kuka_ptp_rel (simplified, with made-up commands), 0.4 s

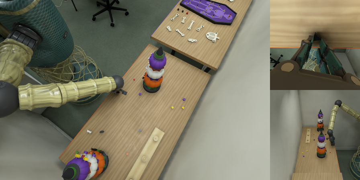R joints 133 46 23 116 -53 -51 -102, 604 -290 34, -19 19 -96, -71 -71 0, 21. Torso joints 504. Base. Camera 809 -649 947, -7 38 -92, 99 15 -1

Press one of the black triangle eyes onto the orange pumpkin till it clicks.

PTP_REL {A1 8.49, A2 -3.29, A3 -0.38, A4 4.15, A5 -4.38, A6 2.51, A7 8.07}
GRIP(12.4)
SET_torso({t1 -1.8})
